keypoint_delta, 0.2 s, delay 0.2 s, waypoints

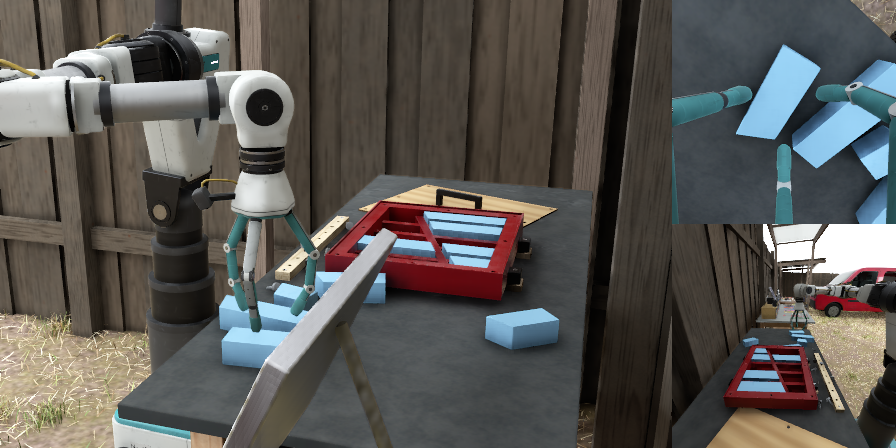R -97 448 1034, 0 100 0, 21 0 98, 72, tips 0 -42 199, 37 21 199, -36 21 200. Base. Camera 521, 0 30 96, 100 0 0

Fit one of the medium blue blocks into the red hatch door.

R500519501499501495503501503t500499500i501501500m498501500 B500500500
